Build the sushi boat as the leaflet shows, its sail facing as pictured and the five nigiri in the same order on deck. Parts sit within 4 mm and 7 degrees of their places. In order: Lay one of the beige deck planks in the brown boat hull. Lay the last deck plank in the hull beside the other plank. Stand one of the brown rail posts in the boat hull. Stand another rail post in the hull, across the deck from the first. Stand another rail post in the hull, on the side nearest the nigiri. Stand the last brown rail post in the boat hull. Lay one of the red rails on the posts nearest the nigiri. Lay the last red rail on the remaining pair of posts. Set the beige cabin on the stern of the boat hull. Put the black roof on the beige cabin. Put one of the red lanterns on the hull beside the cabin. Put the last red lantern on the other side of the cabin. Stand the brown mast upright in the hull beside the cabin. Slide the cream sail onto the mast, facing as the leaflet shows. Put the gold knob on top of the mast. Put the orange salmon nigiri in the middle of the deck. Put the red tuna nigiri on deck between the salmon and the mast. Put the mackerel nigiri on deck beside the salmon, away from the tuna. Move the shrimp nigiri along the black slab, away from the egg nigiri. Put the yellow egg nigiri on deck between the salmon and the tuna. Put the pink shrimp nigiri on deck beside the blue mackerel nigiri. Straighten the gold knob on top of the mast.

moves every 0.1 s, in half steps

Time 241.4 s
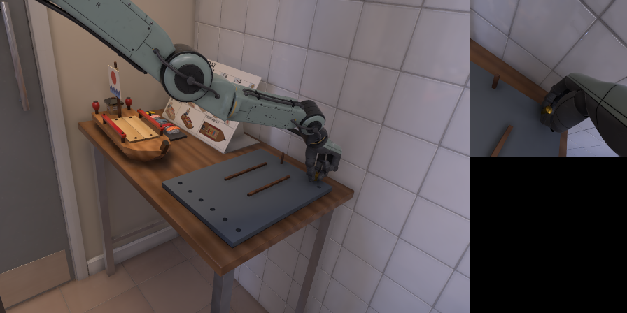C528 R577624468504600504576495565010t519541648i531571650m508569649r487548578e480540412

Rr500500496
Ri499496499m500497499r500500497
Rt501505499r500500497
R500498500r500501497
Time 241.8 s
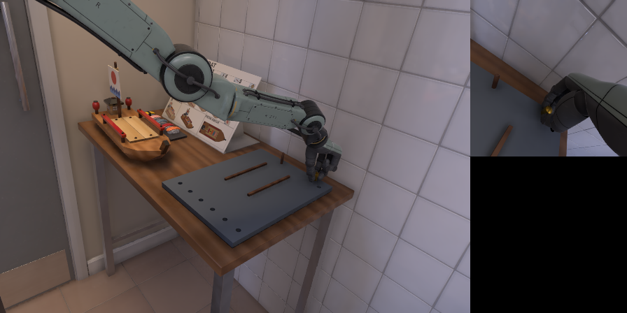C528 R577624468504600504576495565010t519541648i531571650m508568650r487548573e480540412

R500480500
R498462502
R487448505500498500500m500499500r500501499
R475442508
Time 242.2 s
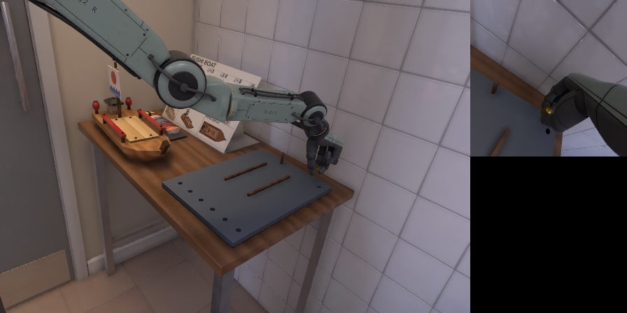C528 R576616468504600504575495565010t519541649i531571650m508568650r487550571e476545411

R462444514500498500500
R444456523500496500500
R427466529
R417468532500496502500
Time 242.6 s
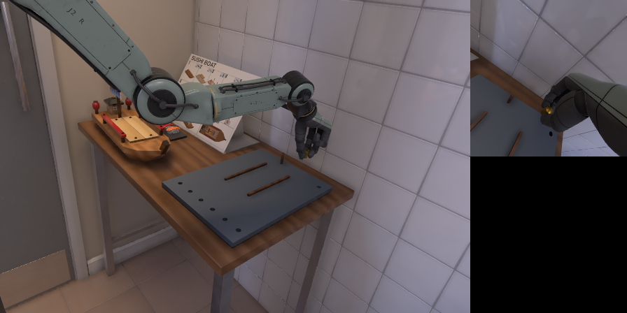C528 R564606473505600504574494567010t519541648i531571650m509568650r487550570e465554410

R410466538
R406466537500496502500
R406466537
R408468537500496502500
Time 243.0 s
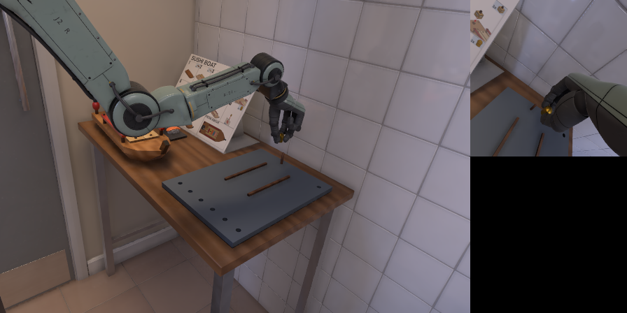C528 R544598481504600504573494568010t519541648i531571650m509568650r487550570e452562410

R408468537
R406466537500496502500
R406466537
R406466539500496502500
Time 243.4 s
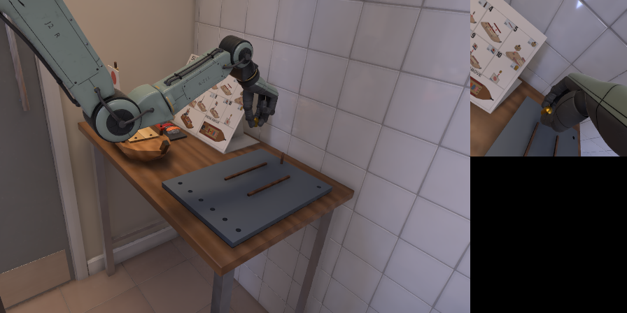C528 R523590489504600504571494570010t519541648i531571650m509568650r487550570e441566411

R406466539500496502500
R406468537500496502500
R406466537500496502500
R406466539500496502500
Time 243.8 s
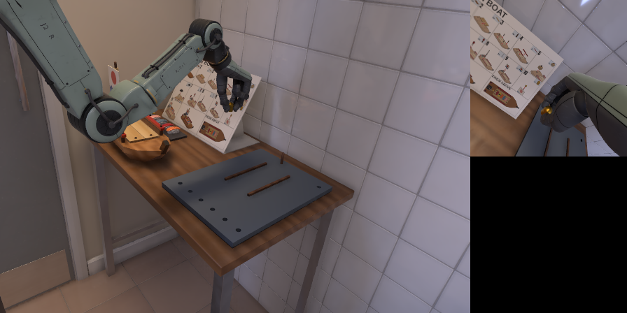C528 R503582497504600505569494572010t519541648i531571650m509568650r487550570e433568413

R406466539500496502500
R406466537498496502500
R408466537498496502500
R408464537500496500500
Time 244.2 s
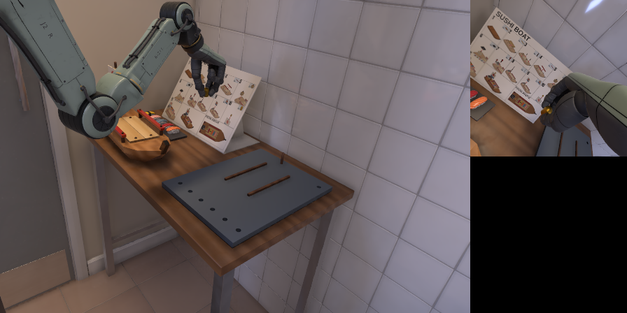C528 R482574505504600504568495573010t519541648i531571650m509568650r487550570e427568417

R408464537500496500500
R408466537500496502500
R408466535500496502500t502505499m499498499
R408466535500496502500
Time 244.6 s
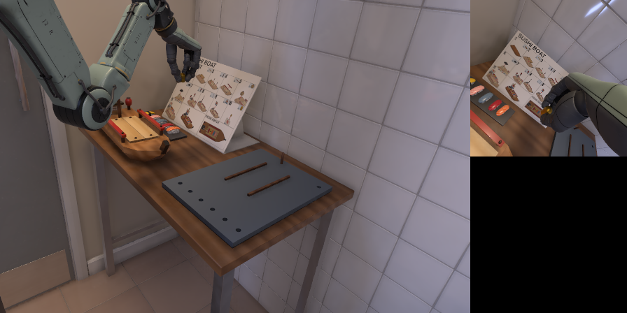C528 R461567513504600504566494575010t520541649i531571650m508568650r487550570e421567423

R406466535500496502500
R406466535500496502500
R408464535500496500500
R408464537500496500500
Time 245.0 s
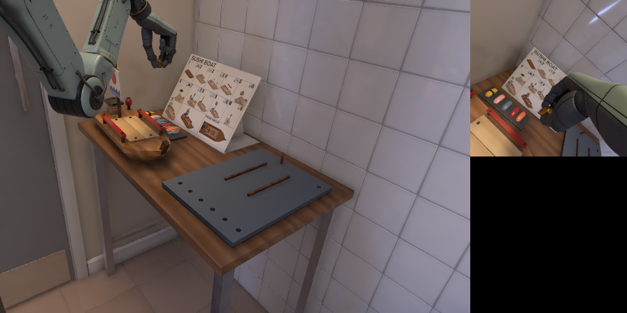C528 R440559521504600505564494577009t520541649i531571650m508568650r487550570e414563432

R408466535
R408466535500496502500
R408464535
R408468535500496502500
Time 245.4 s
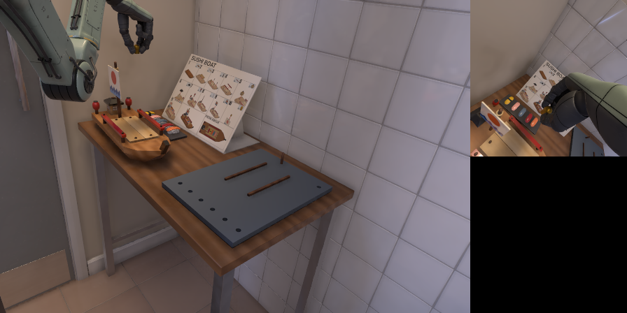C528 R419551530503600504562495578009t520541649i531571650m508568650r487550570e405558442

R410478536
R433514526500496500500
R463550512500496500500
R485554505
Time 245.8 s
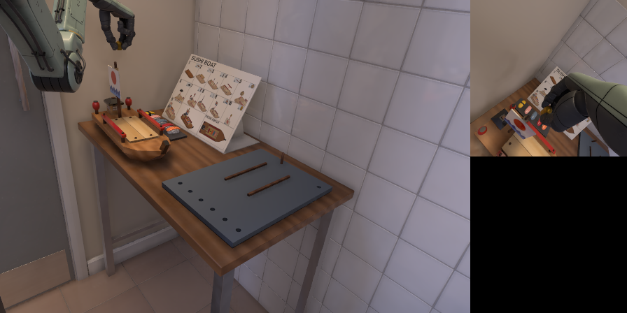C528 R404554536503600504560495580009t520541649i531571650m508568650r487550570e398556444

R498540500
R502522498
R502510500
hold
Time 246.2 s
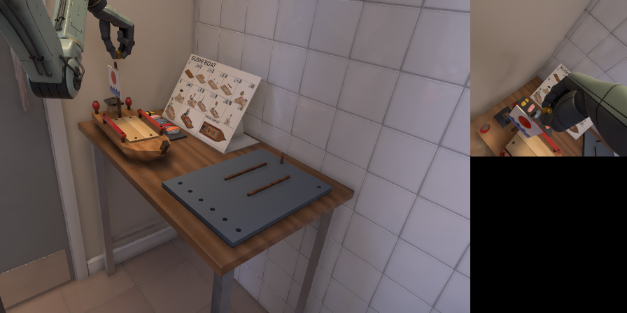C528 R404560536503600504560495580009t520541649i531571650m508568650r487550570e398558441

hold
hold
hold
R485500505502500498500t500505499i499496499m501499500
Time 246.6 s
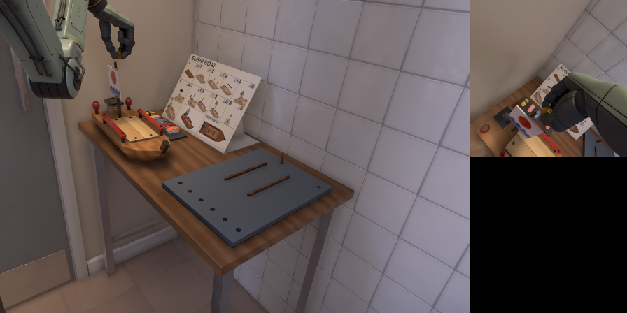C528 R404560536503600504560495580009t520541649i531571650m508568650r487550570e398558441

R473504509
R479510508500498498500
R492514503
R500514498
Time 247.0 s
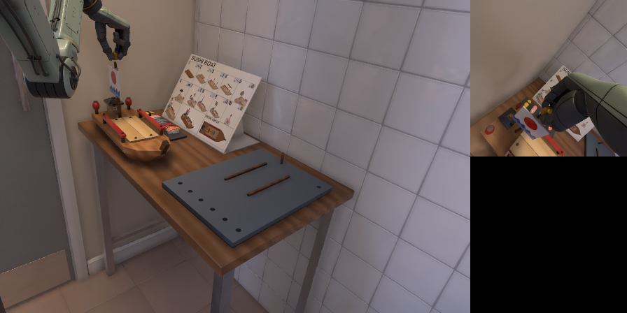C528 R400562538504600505559494581010t519541649i531571650m509568650r487550570e396558440

R502510498
R502508500
R500508500
R498508500
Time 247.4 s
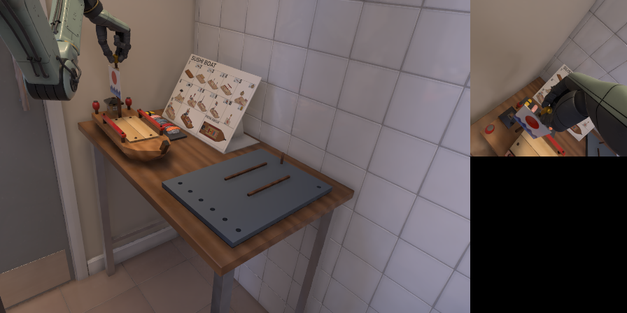C528 R401564537504600505559494581010t519541649i531571650m509568650r487550570e397559439

R500506500
hold
hold
hold
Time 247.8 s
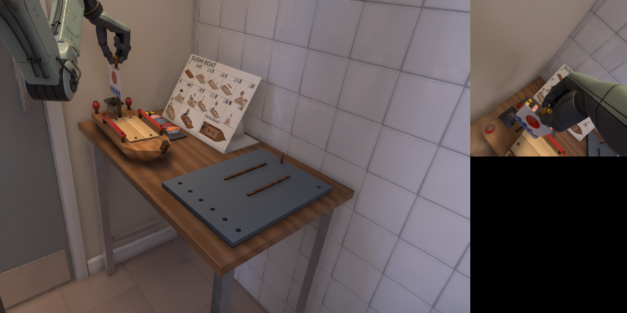C528 R401564537504600505559494581010t519541649i531571650m509568650r487550570e397559439

hold
R500504500
R502508502
R504508502498500502500
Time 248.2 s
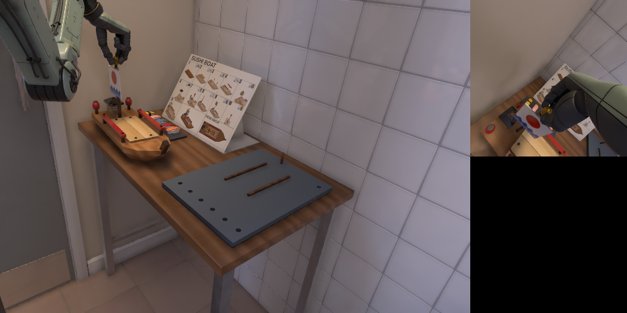C528 R401565538504600505559494581010t519541649i531571650m509568650r487550570e397559439

R502504502
R500502502
hold
hold
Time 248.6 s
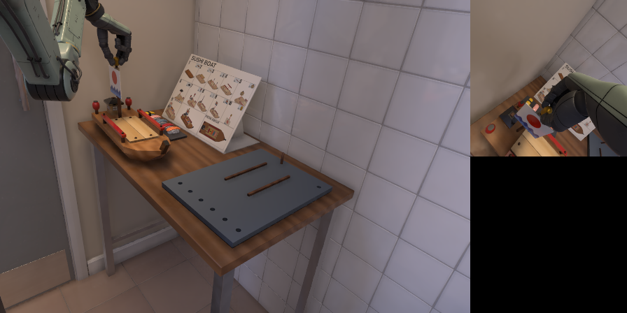C528 R401566538503600504559495581009t519541649i531571650m509568650r487550570e397559439

Rt501504499i499497499m500499499
Rt500501500i500499500m500500499
Rt500499500i500501500m500501500
hold
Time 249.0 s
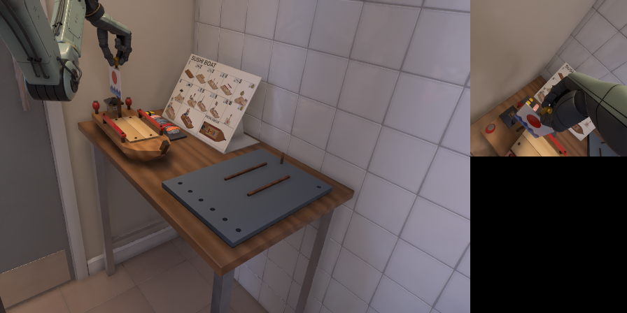C528 R401566538503600504559495581011t519540649i531572650m509569650r487550570e397559439

Rt500499500i500501500m500501501
Rt500499500i500501500m500502500
Rt500497500i500503500m500504500
Rt500494500i500506500m500508500r500499503
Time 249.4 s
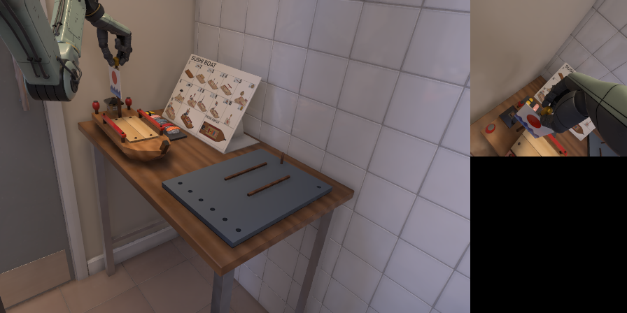C528 R401566538503600504559495581017t519538649i531574650m509572650r487550571e397559439

Rt500493500i500507500m500509500r500499506
Rt500496500i500504500r500499506
Rr500499505
hold
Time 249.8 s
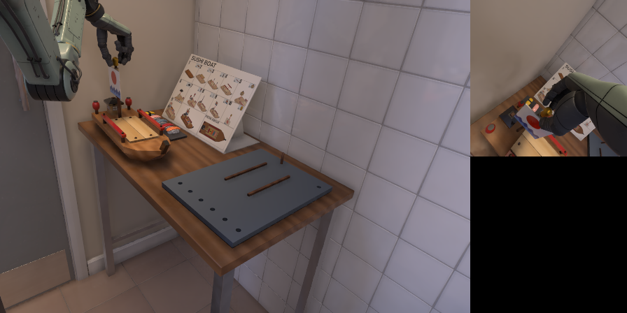C528 R401566538503600504559495581028t519533649i531580650m509580650r487548578e397559439

Rr500500502
hold
R500496500r500500501
R500482500
R500464500t500499500i500501500m500501500
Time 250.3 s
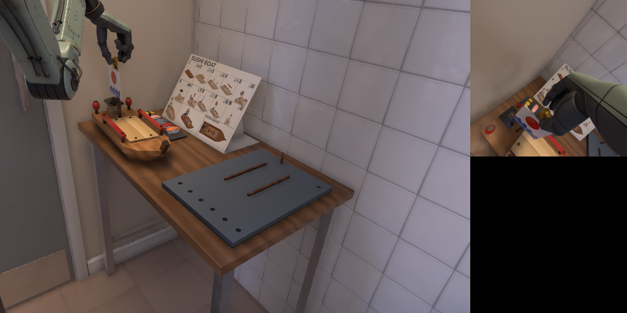C528 R401563538503600504559495581028t519532649i531580650m509580650r487548579e397558440

R500450500500502500500t500496500i500504500m500504500
R506448499t501492500i500508500m500507500
R530478499500504500500t501490500i500510500m500510500
R558514500500508500500t500489500i500510500m500511500
